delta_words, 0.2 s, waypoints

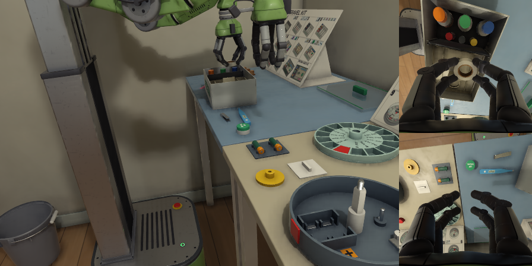R 154 152 724, -1 100 0, -9 0 100, 20, tips 18 -18 146, 18 18 146, -18 18 147, -18 -18 147. L 93 216 1096, 1 100 1, 96 -1 27, 24, tips 19 19 146, 18 -20 146, -18 -22 146, -18 22 146. Base. Camera 1147, -4 41 91, 99 11 0

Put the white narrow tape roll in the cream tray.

R right 0 open 1t500500500i500499500m500500500r500500500 L left 15 down 21 near 16 cw 10 close 15t500492497i500513496m500512496r500488496
